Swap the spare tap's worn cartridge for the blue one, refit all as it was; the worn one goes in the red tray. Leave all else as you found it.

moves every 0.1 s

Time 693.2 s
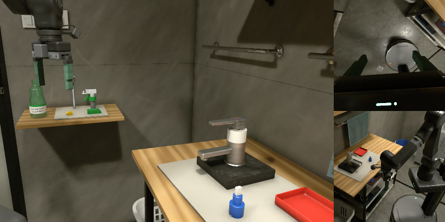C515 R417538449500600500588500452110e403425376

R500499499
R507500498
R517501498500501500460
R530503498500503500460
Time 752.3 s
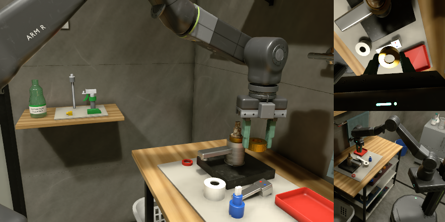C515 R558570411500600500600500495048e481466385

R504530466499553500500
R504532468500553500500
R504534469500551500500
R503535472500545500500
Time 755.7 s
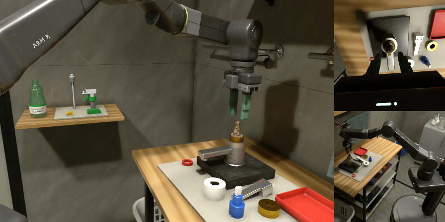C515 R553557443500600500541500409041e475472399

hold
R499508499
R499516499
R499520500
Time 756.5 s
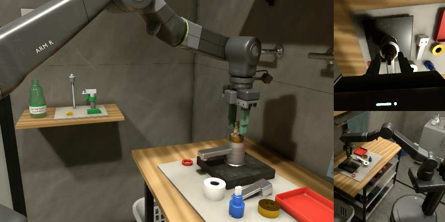C515 R553568443500600500541500409041e477476400

R499505500
R499502500
hold
R499498499500501499460
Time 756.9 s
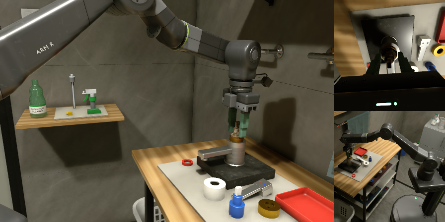C515 R553571443500600500541500409041e477477400

hold
R498499500500500500500
hold
hold
hold
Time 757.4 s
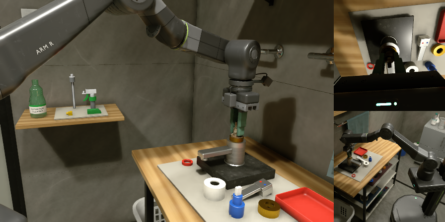C515 R553570443500600500540500408021e477477400

R499495500
R499489500
R499483499
R498482499
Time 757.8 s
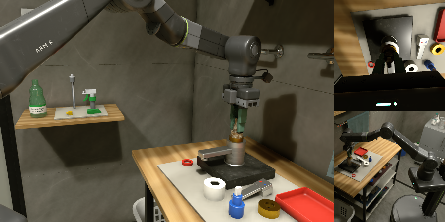C515 R553567443500600500540500408021e477475400

R498483499
R499485500
R499491500
hold
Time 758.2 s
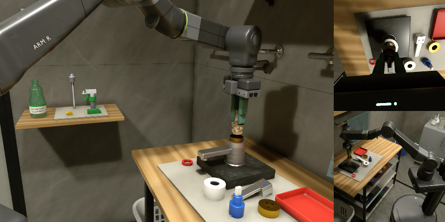C515 R553561443500600500540500408021e476473399

hold
R504497491
R509496481
R516499470
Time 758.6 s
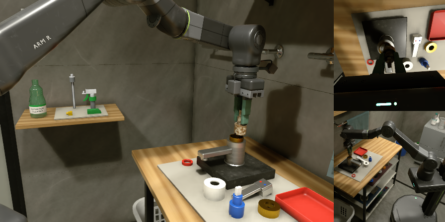C515 R555561439500600500540500408021e477473397

R521504463
R523508458
R523510457
R523512457
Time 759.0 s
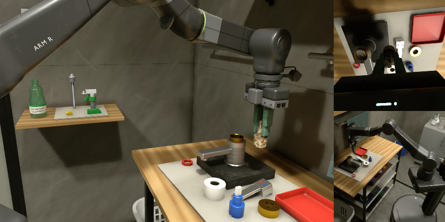C515 R565564421500600500540500408021e484474389

R524514458
R523516458
R522518459
R522521461
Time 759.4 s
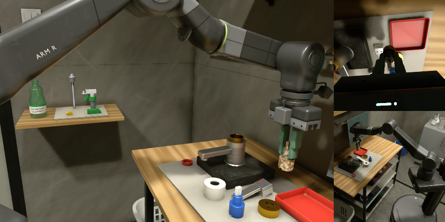C515 R576572403500600500540500408021e492480381

R520525463
R515529471
R510530480
R505526490
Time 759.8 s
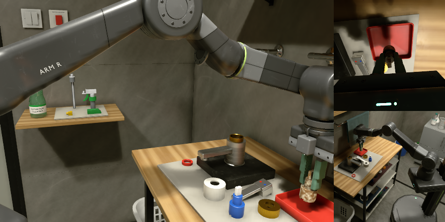C515 R583583391500600500540500408021e499490375

R500520497
R499514500
R499509500500500500520
R499503499
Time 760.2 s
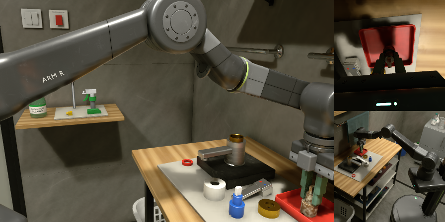C515 R584592390500600500540500408021e500495375

R498500499
hold
hold
R499499500
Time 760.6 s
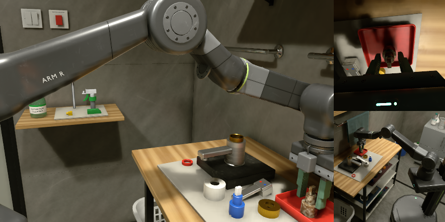C515 R584592389500600500540500408041e500495375

hold
hold
R499489500
R499479500
R498470500
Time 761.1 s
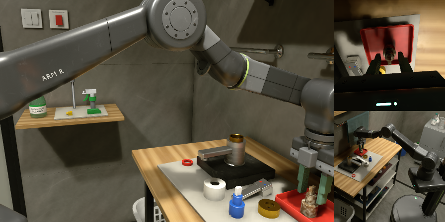C515 R584588390500600500540500408041e500493375

R496466499500500500490
R485470499
R473478500
R461487500
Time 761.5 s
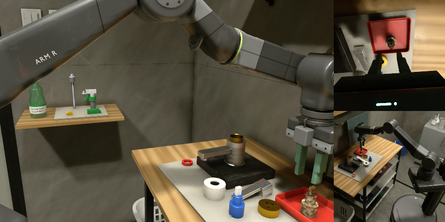C515 R580577389500600500540500408034e494479374

R454494499
R451499499
R451502499500500500500
R453506500
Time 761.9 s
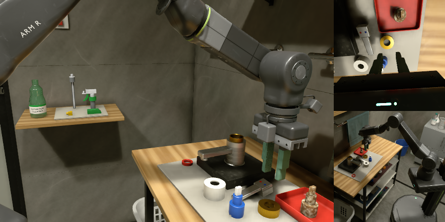C515 R558576389500600500540500408031e483462374

R456507499
R465508499
R475508500500499500500
R487505500
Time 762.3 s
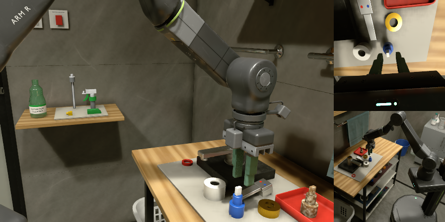C515 R542579389500600500541500409031e477456375

hold
hold
R498506500
R498513501
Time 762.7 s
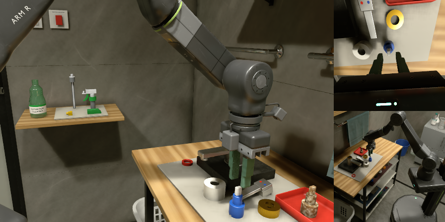C515 R541581389500600500541500409031e477456375

R498515501
R499513500
R499509499
R499506499
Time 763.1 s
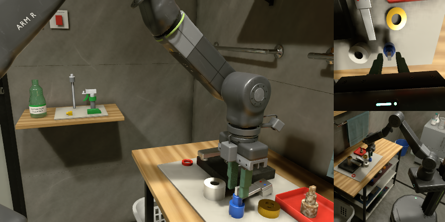C515 R541587389500600500541500409031e480460377

hold
R499500500
R499499500500500500470
hold
hold
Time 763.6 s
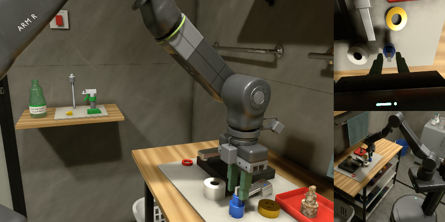C515 R541588389500600500541500409031e480460377

hold
hold
hold
hold
hold
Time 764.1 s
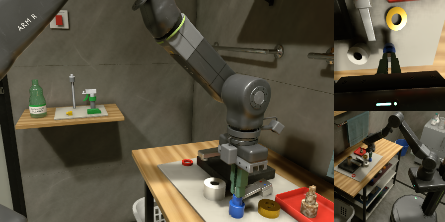C515 R541588389500600500541500409007e480460377

R499488501
R500476505
R502467516
R505463528
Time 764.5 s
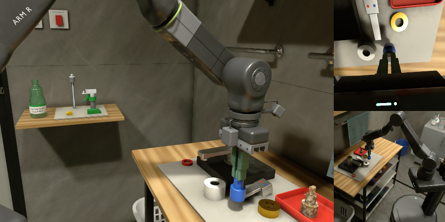C515 R542579393500600500541500409007e477456377

R507464537
R508467542
R508471544
R508474545
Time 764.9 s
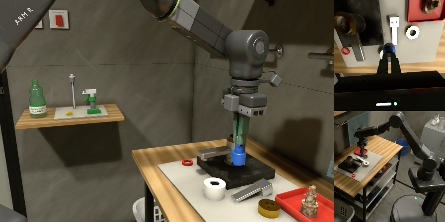C515 R546563413500600499541500409007e473456383

R509476547501501500500
R509479548
R509483548
R509488546
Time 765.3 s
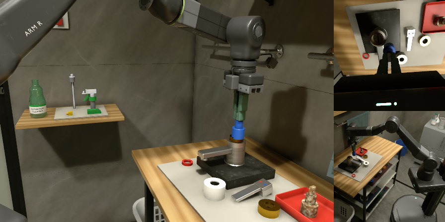C515 R551555434500600500540500408007e473463392

R506499535
R503507521
R501506509
hold
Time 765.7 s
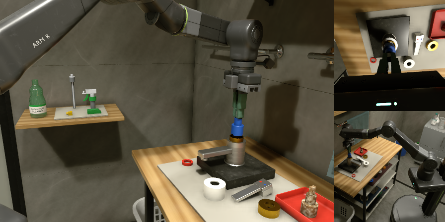C515 R553557443500600500540500408007e475472399

hold
hold
hold
R498500499
R498502499
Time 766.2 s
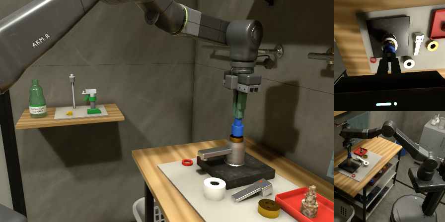C515 R552558443500600500540500408007e475472398

R498503500
R498504500
R498504499
R499504499
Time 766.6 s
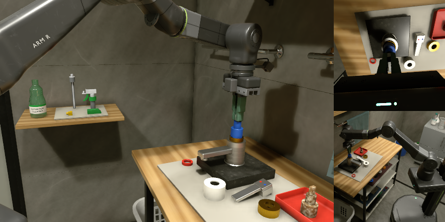C515 R552560443500600500540500408007e475472399

R499504499
R499505500
R499505500
R499504500
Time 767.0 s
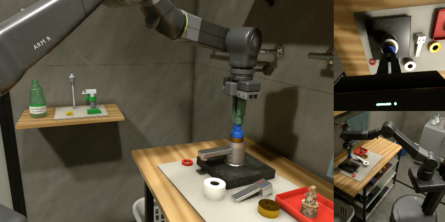C515 R552562443500600500540500408007e476473399

R498504499
R498504499
R499504500
R499504500
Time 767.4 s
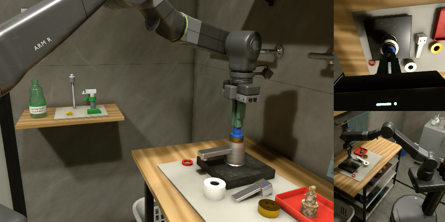C515 R552565443500600500540500408007e476474399

R499504500
R499504499
R499506499
R499508499
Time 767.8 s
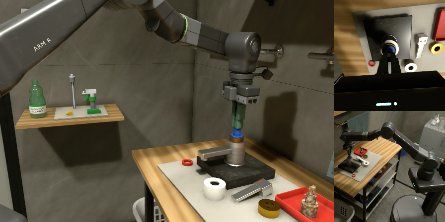C515 R552565443500600500540500408007e476475400

R499499500
hold
hold
hold
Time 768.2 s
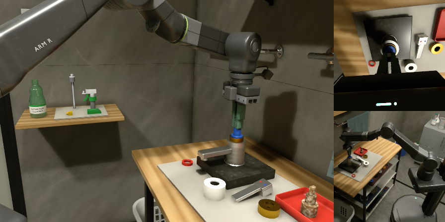C515 R552565443500600500540500408007e476475400

hold
hold
R498499499500500500523
hold
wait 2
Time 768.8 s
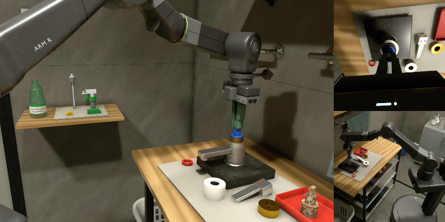C515 R552565443500600500540500408019e476475399

hold
hold
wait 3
R499497499
R499489499
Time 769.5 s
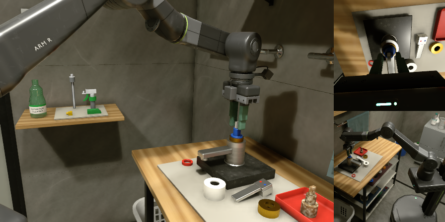C515 R552565443500600500540500408030e476474399

R499479499
R500474494
R501478485500500500534
R503493472
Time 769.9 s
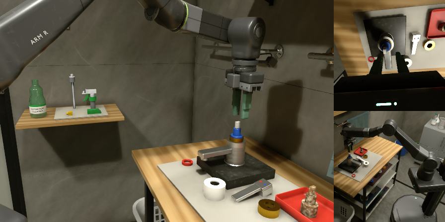C515 R553556438500600501540501408030e475470396

R505510462
R507522457
R506527457
R506530459
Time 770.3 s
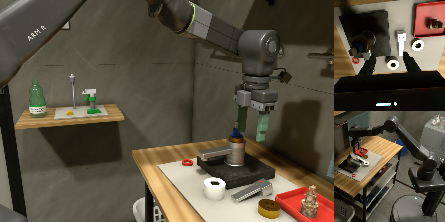C515 R556566420500600501540501408064e478466389

R506531460
R506533460
R505534461
R505534463
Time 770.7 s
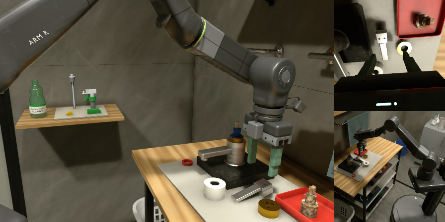C515 R559579404499600501540501408064e485470382

R505532465
R503528472
R502520482
R500511491
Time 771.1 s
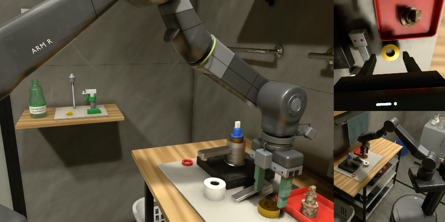C515 R561593392499600501540501408064e490475378

hold
hold
hold
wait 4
R499505500
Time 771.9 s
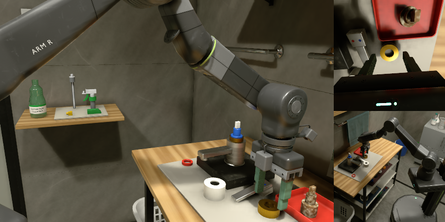C515 R561593392500600500540501408064e491475377

R499512500
R499515500
R499513500
R499508500
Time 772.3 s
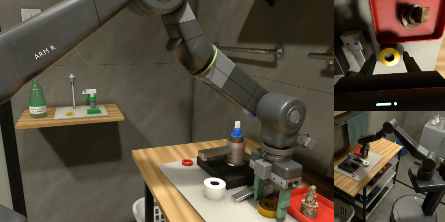C515 R561598392500600500540501408064e492479378

R498505500
hold
hold
R499499499500500499460
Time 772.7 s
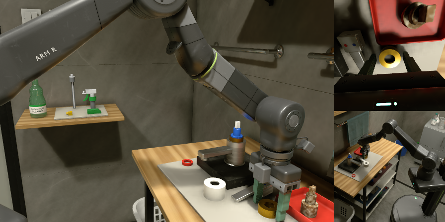C515 R561600392500600500540501408064e493480379

R499499499500500499460
R499499500500500500460
R499499500500500500460
R499499500500500500490
R499499500500500500490
R499499500500500500490
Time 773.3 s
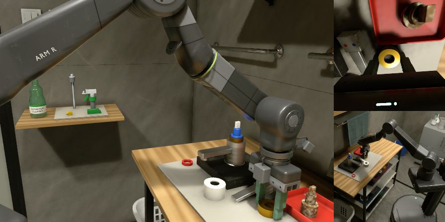C515 R561600392500600500540500408048e493480379

hold
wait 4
R499488500500499500500
R499476501500497500500
R498466505500489500500
